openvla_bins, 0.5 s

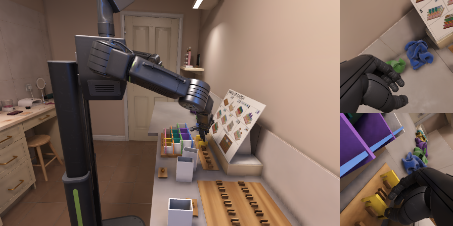R 201 154 986, 22 90 38, -4 -38 92, 13, tips 13 26 105, 20 52 105, 5 52 105, -8 34 56, -18 33 50. L -19 -195 1187, -4 95 30, -97 3 -22, 13, tips 13 -26 105, 20 -52 105, 5 -52 105, -9 -34 55, -18 -32 50. Base. Camera 497, 4 -95 -30

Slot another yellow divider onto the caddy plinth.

129 142 133 128 131 129 39 128 128 128 128 128 128 128 128 128 128 128 128 128 128 128 128 128 128 128 128 128 43 128 128 128 128 128 128 128 128 128 128 128 128 128 128 128 128 128 128
